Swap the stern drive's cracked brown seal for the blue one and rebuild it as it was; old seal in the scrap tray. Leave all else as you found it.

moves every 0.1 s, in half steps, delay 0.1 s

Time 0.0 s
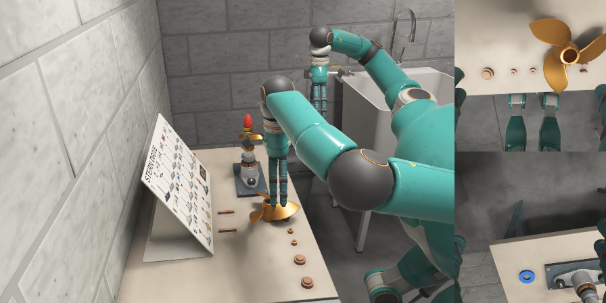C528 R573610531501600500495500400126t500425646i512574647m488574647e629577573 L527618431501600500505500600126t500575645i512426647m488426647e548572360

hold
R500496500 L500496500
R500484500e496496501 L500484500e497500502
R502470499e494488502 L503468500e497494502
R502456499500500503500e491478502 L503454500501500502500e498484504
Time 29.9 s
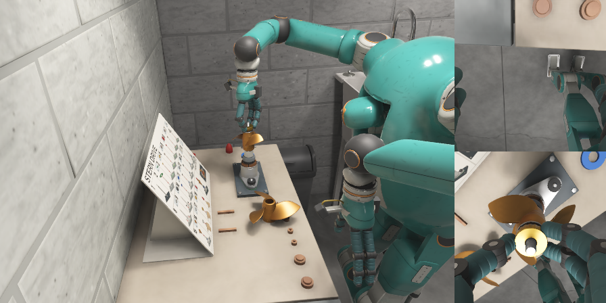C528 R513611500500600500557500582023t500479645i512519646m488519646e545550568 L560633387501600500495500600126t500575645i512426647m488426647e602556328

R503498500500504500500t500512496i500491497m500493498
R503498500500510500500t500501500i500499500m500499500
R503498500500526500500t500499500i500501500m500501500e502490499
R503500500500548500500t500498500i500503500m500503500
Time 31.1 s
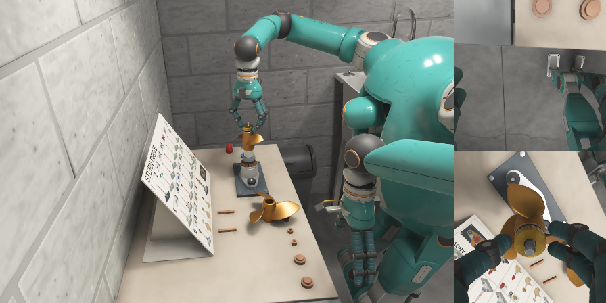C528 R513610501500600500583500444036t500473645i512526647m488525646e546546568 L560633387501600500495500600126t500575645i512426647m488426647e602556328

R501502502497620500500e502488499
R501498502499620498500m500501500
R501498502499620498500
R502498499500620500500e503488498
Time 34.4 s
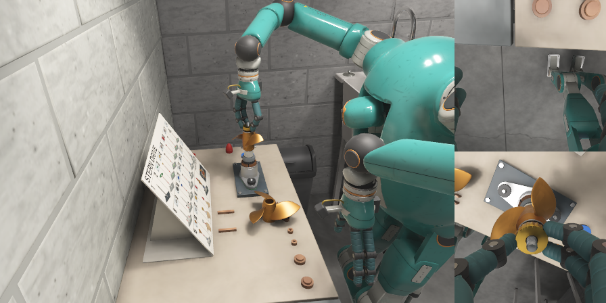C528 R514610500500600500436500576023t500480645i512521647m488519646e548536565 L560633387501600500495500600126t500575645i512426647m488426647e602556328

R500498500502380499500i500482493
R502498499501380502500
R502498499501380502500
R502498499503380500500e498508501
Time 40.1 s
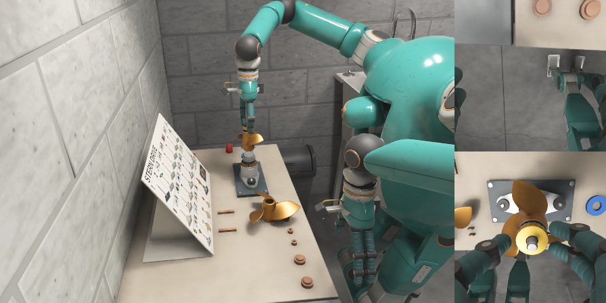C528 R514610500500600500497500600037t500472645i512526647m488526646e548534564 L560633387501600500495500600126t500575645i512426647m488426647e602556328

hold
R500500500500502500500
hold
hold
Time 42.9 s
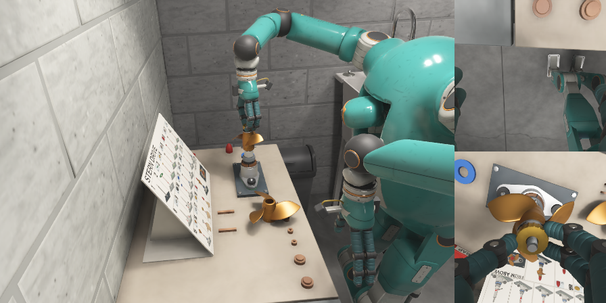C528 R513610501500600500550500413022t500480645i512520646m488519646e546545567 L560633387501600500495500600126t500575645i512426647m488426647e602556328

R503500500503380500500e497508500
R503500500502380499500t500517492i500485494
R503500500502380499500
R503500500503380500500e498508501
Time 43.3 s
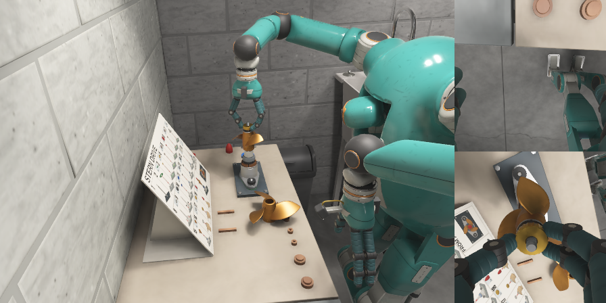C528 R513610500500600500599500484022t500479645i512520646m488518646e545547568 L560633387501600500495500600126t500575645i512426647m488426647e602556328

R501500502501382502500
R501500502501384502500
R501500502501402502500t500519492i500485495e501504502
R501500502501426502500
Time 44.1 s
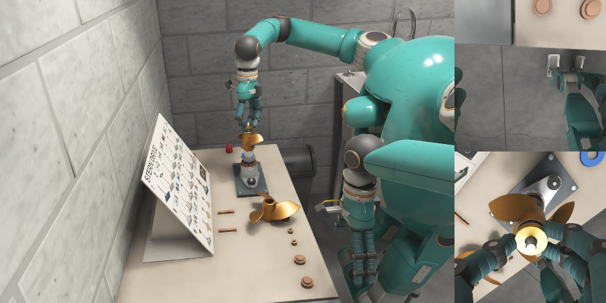C528 R513610500500600500559500581022t500479644i512520646m488518646e545550568 L560633387501600500495500600126t500575645i512426647m488426647e602556328

R498500501500504500500t500510497i500492498m500493498
R498500501500508500500t500500499i500499500m500499500
R500500503500526500500t500498500i500501500m500501500
R498500501500548500500t500498500i500503500m500503500
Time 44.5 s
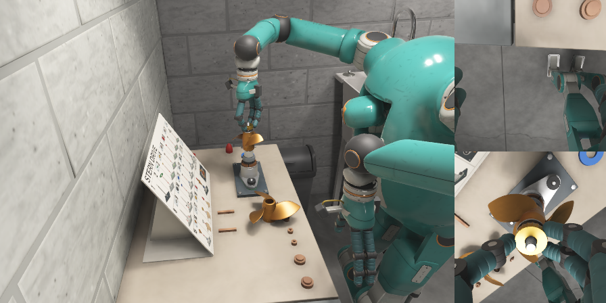C528 R513610500500600500562500578025t500478645i512520647m488519646e545549568 L560633387501600500495500600126t500575645i512426647m488426647e602556328

R498500501500580500500t500497500i500504500m500504500
R498500501499606498500i500504500m500504500e502488499
R501500502497616500500
R501498502498620501500i500502500m500503500
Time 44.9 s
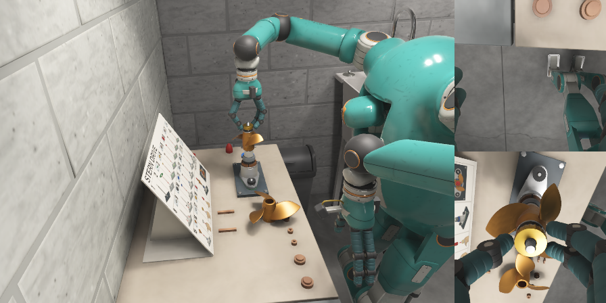C528 R513610501500600500596500527032t500474645i512524647m488523646e545548568 L560633387501600500495500600126t500575645i512426647m488426647e602556328

R501500502499620498500t500499500i500502500m500503500e502488499
R500500500499620498500
R500500500499620498500t500499501
R501500502498620501500e503488500
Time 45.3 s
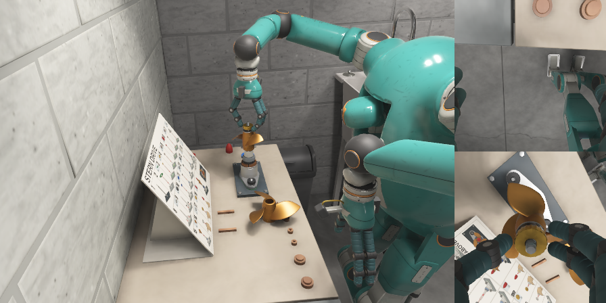C528 R513610501500600500582500442035t500473645i512526647m488525646e546546568 L560633387501600500495500600126t500575645i512426647m488426647e602556328

R501500502498618501500m500501500
R502498499499620498500
R500498500499622498500e503486498
R500500500497620500500
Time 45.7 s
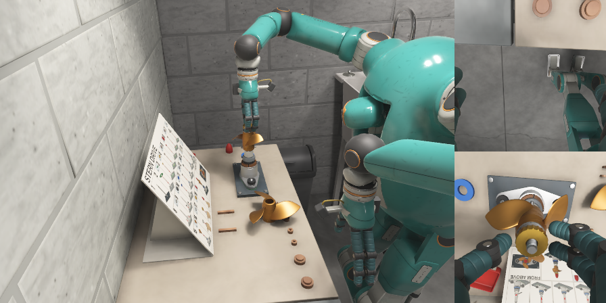C528 R514610501500600500507500400036t500473646i512526647m488526646e546544568 L560633387501600500495500600126t500575645i512426647m488426647e602556328

R502500499497618500500
R503502500499618498500e503488498
R502500499499620498500
R500498497498620501500
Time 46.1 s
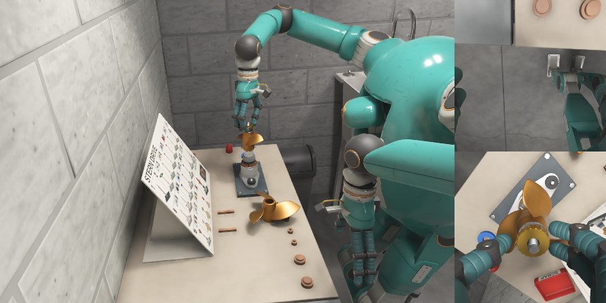C528 R514610501500600500428500430037t500473646i512526647m488526646e547542567 L560633387501600500495500600126t500575645i512426647m488426647e602556328

R502502499499620498500e502486496
R500500500499620498500
R499498498497622500500
R499500498498620501500
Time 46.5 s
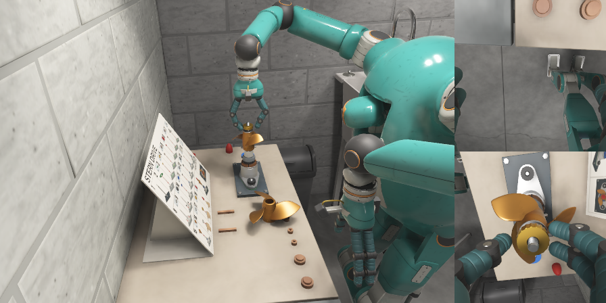C528 R514610500500600500401500512037t500473646i512526647m488526646e547539566 L560633387501600500495500600126t500575645i512426647m488426647e602556328

R500500500500620500500e502482493
R499500498499620498500
R499498498497620500500
R499500498497616500500e504484495
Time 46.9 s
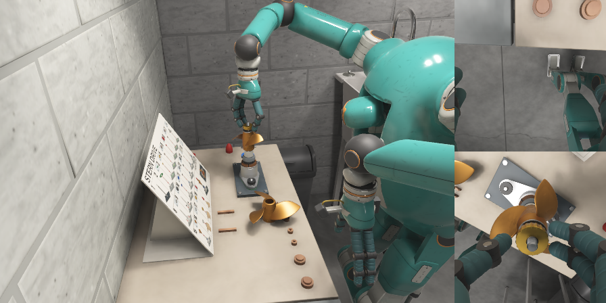C528 R514610500500600500446500584037t500473646i512526647m488526646e548536565 L560633387501600500495500600126t500575645i512426647m488426647e602556328

R500500500500598500500
R500500500500574500500
R500500500500540500500
R500500500500514500500
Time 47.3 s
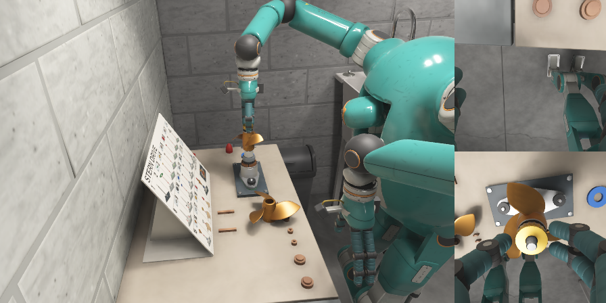C528 R514610500500600500507500600037t500473646i512526647m488526646e548533564 L560633387501600500495500600126t500575645i512426647m488426647e602556328

hold
hold
R500500500500496500500t500505500i500496500m500497500
R500500500500494500500i500495500m500496500
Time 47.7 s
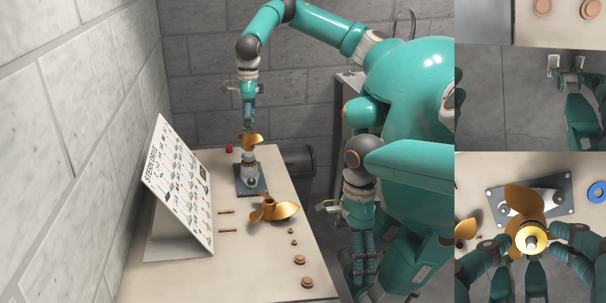C528 R514610500500600500510500600037t500473646i512526647m488526646e548533564 L560633387501600500495500600126t500575645i512426647m488426647e602556328

R500500500500494500500t500505500i500495500m500496500
R500500500500492500500t500505500i500495500m500496500
R500500500500476500500t500501500i500499500m500496500
R500500500500452500500m500496501
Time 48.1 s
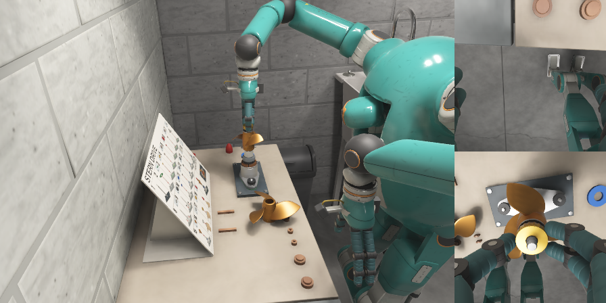C528 R514610500500600500503500600027t500478646i512522647m488522646e548533564 L560633387501600500495500600126t500575645i512426647m488426647e602556328

R501500502502420499500t500509497i500494498m500496499
R501500502502396499500t500517494i500487496m500492497e498510504
R500502500501384502500m500492496
R500500500501382502500t500516494i500487496m500491497
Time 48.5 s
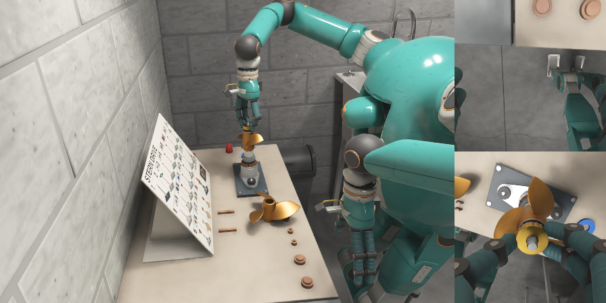C528 R514610500501600500453500588024t500480645i512521646m488519646e547535565 L560633387501600500495500600126t500575645i512426647m488426647e602556328

R498500501501382502500t500516493i500486495m500489496e499510506
R498500501500380500500t500518493i500484495m500488496
R500500500500380500500t500517493
R500500500503380500500e498512504
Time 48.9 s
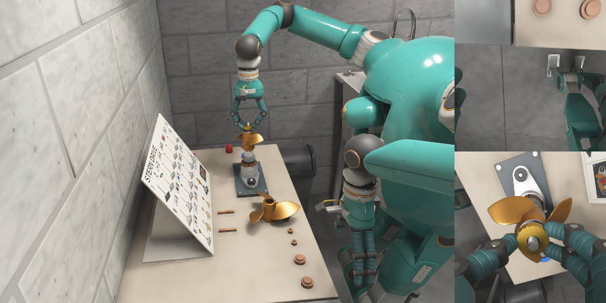C528 R514610501500600500401500510022t500481645i512521646m488520646e547538566 L560633387501600500495500600126t500575645i512426647m488426647e602556328

R499500498503380500500
R499500498501380502500
R500500500500380500500e499512506
R502500499502380499500
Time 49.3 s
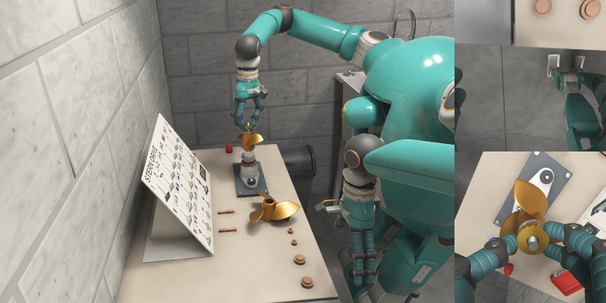C528 R514610501500600500422500438022t500481645i512521646m488519646e547541567 L560633387501600500495500600126t500575645i512426647m488426647e602556328

R500500497503380500500
R502500499501380502500e498508501
R503500498500380500500
R503500498502380499500
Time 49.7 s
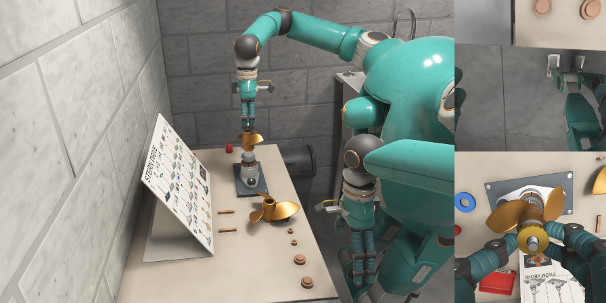C528 R513610501499600500508500400022t500481645i512521646m488519646e546543568 L560633387501600500495500600126t500575645i512426647m488426647e602556328

R503500498503380500500e497510500
R504500499503382500500
R504500499503380500500
R504500499503380500500e498508501
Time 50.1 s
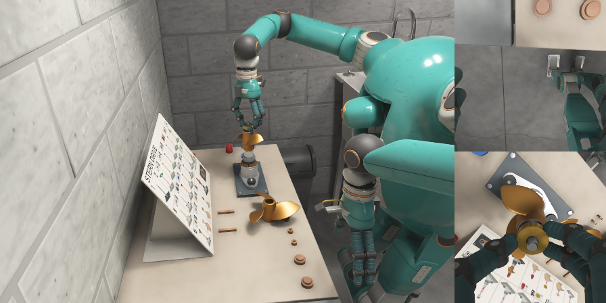C528 R513610500500600500582500443022t500480645i512521646m488519646e546546568 L560633387501600500495500600126t500575645i512426647m488426647e602556328

R503500500503378500500t500517493i500486495m500490496
R503500500503380500500
R504500502502380499500e500508503
R504500502500384500500
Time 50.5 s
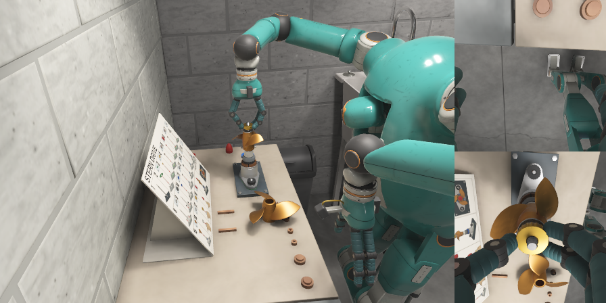C528 R513610500500600500596500527022t500480645i512521646m488519646e545548567 L560633387501600500495500600126t500575645i512426647m488426647e602556328

R502500503501402502500
R502500503501426502500t500519492i500485495m500489496
R501500502503460500500
R500500503502486499500
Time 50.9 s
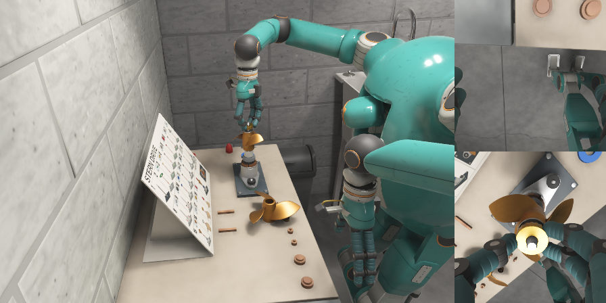C528 R513609500500600500561500579022t500480645i512520646m488519645e545550568 L560633387501600500495500600126t500575645i512426647m488426647e602556328

R500500503500498500500
Rt500517493i500486495m500490497
Rt500514495i500489497m500492498
R500500503500504500500t500505498i500496499m500497499
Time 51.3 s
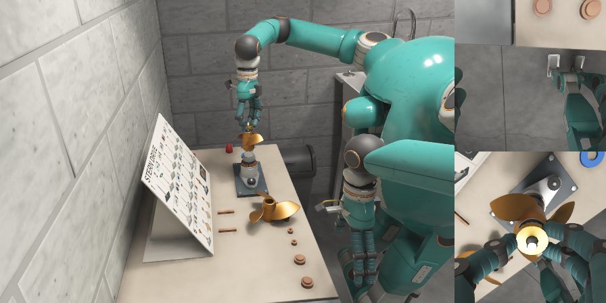C528 R513609500500600500559500581022t500480645i512520646m488519646e545550568 L560633387501600500495500600126t500575645i512426647m488426647e602556328

R500500503500508500500t500499500i500501500m500501500e503492500
R500502503500526500500t500498500i500502500m500502500e503490500
R500502503500548500500t500497500i500503500m500503500
R500500503499580498500t500497500i500504500m500504500
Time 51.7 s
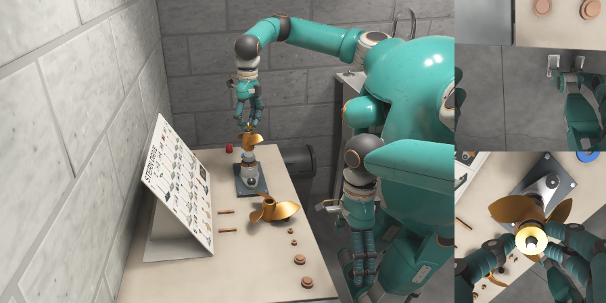C528 R513610500500600500569500573027t500477646i512522646m488521646e545549568 L560633387501600500495500600126t500575645i512426647m488426647e602556328

R500498503497606500500t500495500m500505500
R498500501497618500500e503488500
R500500500499618498500t500498500m500502501
R500500500499618498500i500501500m500501501
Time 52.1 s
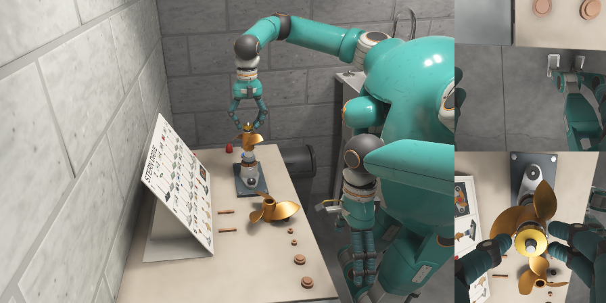C528 R513610501500600500600500504036t500472646i512526647m488525646e545548568 L560633387501600500495500600126t500575645i512426647m488426647e602556328

R501500502500620500500e502488499
R501500502500620500500
R501500502497620500500
R500500500497620500500e504488499
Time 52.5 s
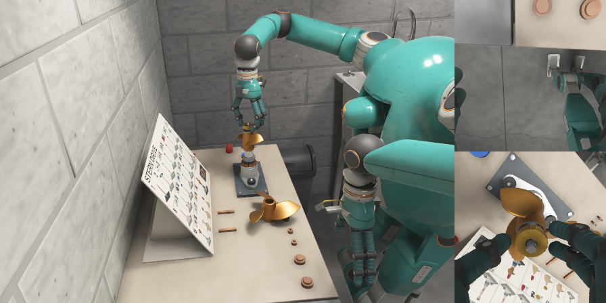C528 R513610501500600501567500426037t500472646i512526647m488526647e546546568 L560633387501600500495500600126t500575645i512426647m488426647e602556328

R502500499499620498500
R502498499499620498500
R503502500499620498500e502488499
R501500502498620501500
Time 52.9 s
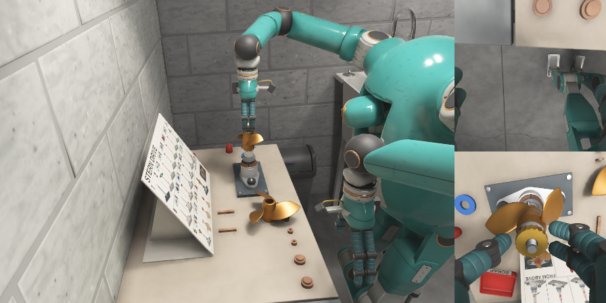C528 R514610501500600500497500400037t500472646i512526647m488526647e546544567 L560633387501600500495500600126t500575645i512426647m488426647e602556328

R502500499498620501500
R502498499497620500500e503486498
R502500499499620498500
R500500500499622498500
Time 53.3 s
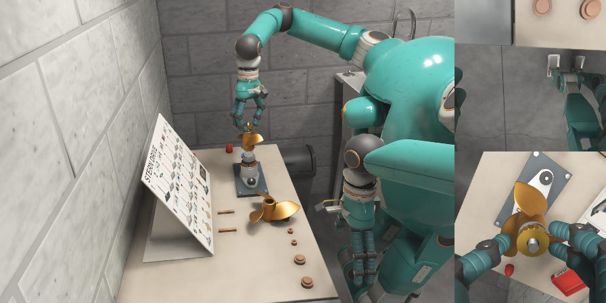C528 R514610501500600500415500448037t500472646i512526647m488526647e547541567 L560633387501600500495500600126t500575645i512426647m488426647e602556328

R499500498497620500500e504484495
R499500498497620500500
R499500498500620500500
R500502500499620498500
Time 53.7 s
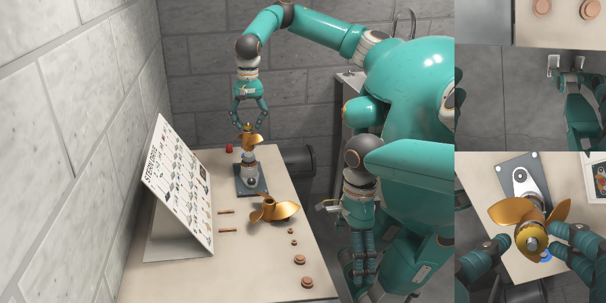C528 R514610500500600500406500533037t500472646i512526647m488526647e547538566 L560633387501600500495500600126t500575645i512426647m488426647e602556328

R499500498497618500500e504484495
R499500498497620500500
R499498498500618500500
R499500498500600500500
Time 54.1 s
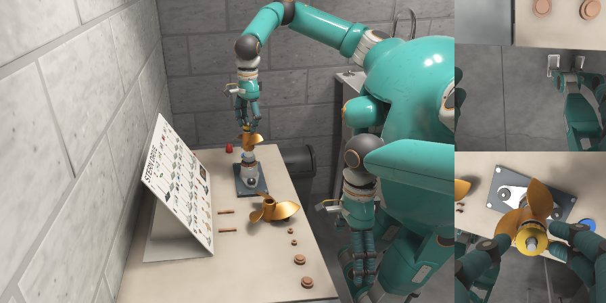C528 R514610500500600500465500594037t500472646i512526647m488526647e548535565 L560633387501600500495500600126t500575645i512426647m488426647e602556328

R499500498500574500500
R500500500499540498500e503488498
R501500502500514500500
hold
